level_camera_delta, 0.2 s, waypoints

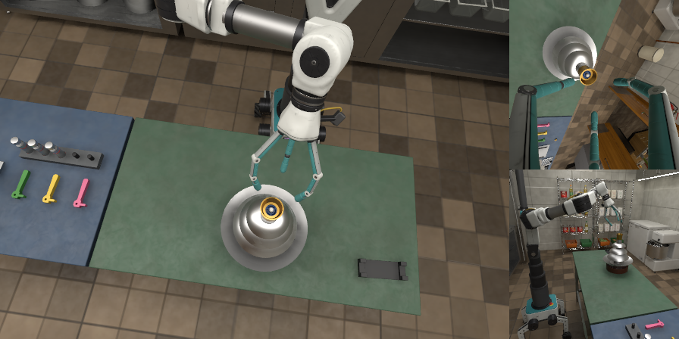R 87 649 213, -13 88 -45, -24 -47 -85, 88, tips 0 -50 200, 43 26 200, -43 25 200. Base. Camera 1105, 4 93 35, 100 -5 0

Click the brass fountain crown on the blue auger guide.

done
